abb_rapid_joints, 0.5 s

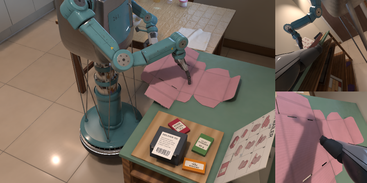R joints 52 8 -58 80 41 -96 22, 441 -41 854, -45 -29 -84, 72 44 -54, 40, tips 57 91 69, 26 143 96, 5 149 107. L joints -34 31 -7 127 59 -38 -52, 246 156 802, 18 -24 -95, -57 76 -30, 45, tips 58 -91 69, 27 -143 97, 4 -160 93. Torso joints 344. Base. Camera 832 -1138 1780, -36 66 -66, 89 46 -2
T_ROB_R: MoveAbsJ [52.1,8.0,-57.9,79.7,40.5,-96.2,22.2], vmax, fine, tool0;
T_ROB_R: g_MoveTo 39.5;
T_ROB_R: Set_thumb [57.1,91.4,68.5];
T_ROB_R: Set_index [26.4,143.2,96.4];
T_ROB_R: Set_middle [4.8,148.8,106.7];
T_ROB_L: MoveAbsJ [-34.3,31.0,-7.2,127.2,59.0,-37.9,-52.1], vmax, fine, tool0;
T_ROB_L: g_MoveTo 45.5;
T_ROB_L: Set_thumb [57.7,-91.4,68.7];
T_ROB_L: Set_index [26.9,-143.4,96.9];
T_ROB_L: Set_middle [3.8,-160.4,92.6];
Set_torso [343.8];
Set_base [0.0,0.0,0.0];

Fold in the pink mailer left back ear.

T_ROB_R: MoveAbsJ [45.3,18.4,-58.8,101.8,35.9,-89.7,27.1], vmax, fine, tool0;
T_ROB_R: g_MoveTo 41.4;
T_ROB_R: Set_thumb [58.7,91.5,68.5];
T_ROB_R: Set_middle [4.8,152.2,103.1];
T_ROB_L: MoveAbsJ [-55.6,45.3,10.5,128.9,83.9,-28.5,-66.3], vmax, fine, tool0;
T_ROB_L: g_MoveTo 41.9;
T_ROB_L: Set_thumb [57.6,-91.5,68.7];
T_ROB_L: Set_index [26.8,-142.9,97.4];
T_ROB_L: Set_middle [4.2,-154.1,101.1];
Set_base [-0.2,0.0,0.0];
